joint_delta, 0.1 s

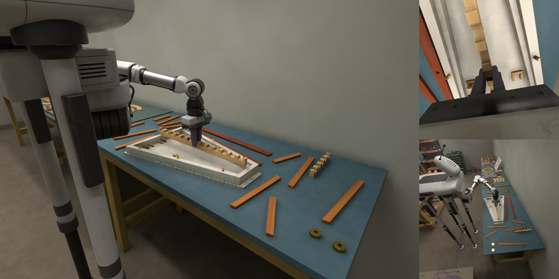R joints -71 105 93 131 80 78 32, 603 36 74, 0 0 -100, -100 0 0, 15. Torso joints 595. Base. Camera -29 -609 468, 68 62 -39, 67 -74 -1

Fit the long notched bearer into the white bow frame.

R501498504504507494490486 B500500500
